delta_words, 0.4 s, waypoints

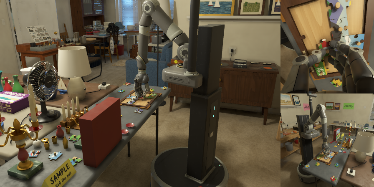R 6 671 1849, -1 100 0, -79 0 61, 9, tips 0 -17 175, 30 15 178, 0 15 178, -30 13 177. Base. Camera 722, -1 34 94, 100 2 0

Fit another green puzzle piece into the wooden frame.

R down 4 tipleft 1 close 9t500502499i500500500m500498499r500500500
